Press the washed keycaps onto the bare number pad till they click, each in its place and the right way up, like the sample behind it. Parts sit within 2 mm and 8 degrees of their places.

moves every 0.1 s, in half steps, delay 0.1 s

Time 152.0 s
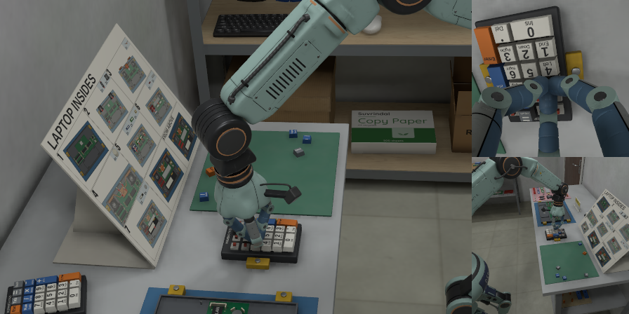C536 R491722503513598512427518434000t500491648i507502647m494502647e551616526

R492478517500500500500t500500498i499502499m500502499
R481472535498498502500t500492499i506504499m493505499
R463482561496494506500t500487499i511507499m488507499
R446492588491492507500t500488500m489507500
R439500601489490509500
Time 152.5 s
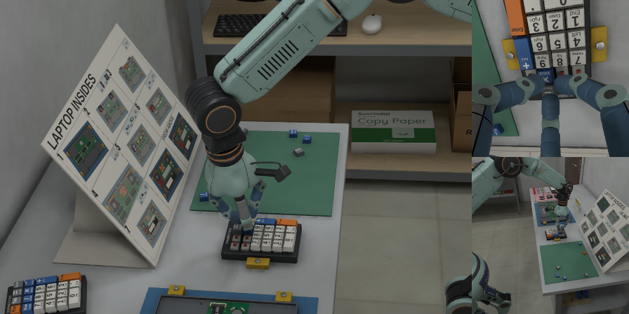C536 R484717516510599509429513431020t500481647i515509646m485509646e550614533

R435502605491488511500t500498500
R437506601491488511500m499500500
R442514593491490509500
R458524571493492507500
R470534550496496506500
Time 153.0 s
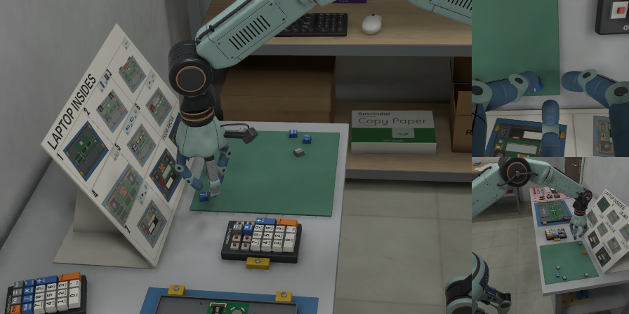C536 R468720541501600501435501424026t500479647i518511647m482511647e545619548

R484532527
R495526510
R500516500
hold
hold
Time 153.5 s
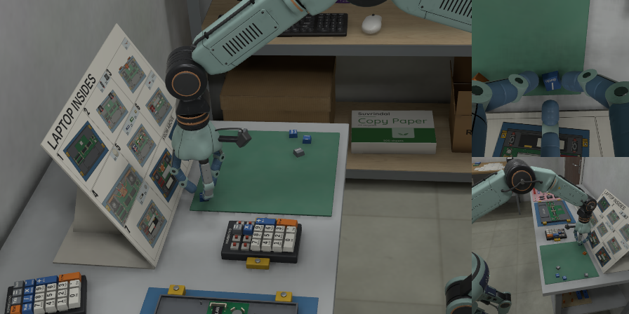C536 R466726545500600500435500424026t500479647i518511647m482511647e543623549

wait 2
R500508500
R500514500
R500514500
R500510500
R500506500
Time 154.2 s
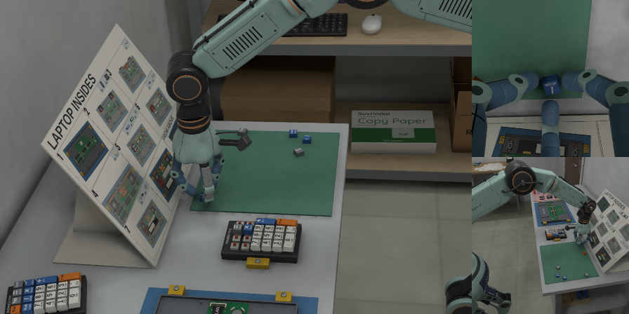C536 R466728544500600500435500424026t500479647i518511647m482511647e542625549

hold
Rt500505500i496497500m504498500
hold
Rt500505500i496497500m504497500
Rt500505500i496497500m504497500
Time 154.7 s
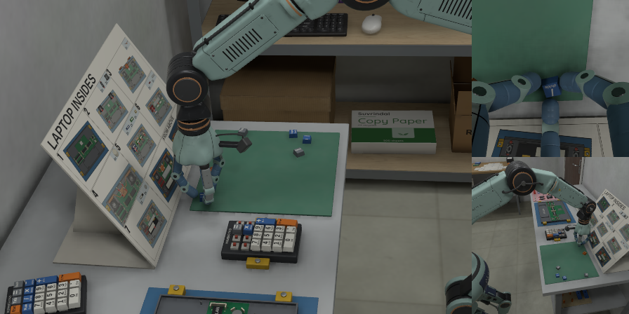C536 R466729544500600500435500424019t500483647i515509647m484509647e542625549

Rt500505500i496498500m504497500
Rt500502499i498499499m502499499
Rt500502498i497498498m503498498
hold
hold
R500496500
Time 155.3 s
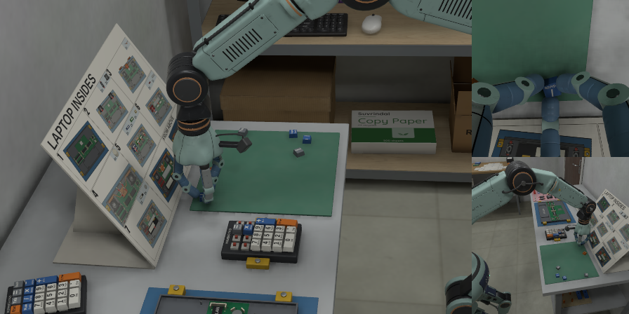C536 R466729544500600500435500424015t500484647i513507647m486508647e542625549

R500492500
R500486500
R500482500
hold
R500496500
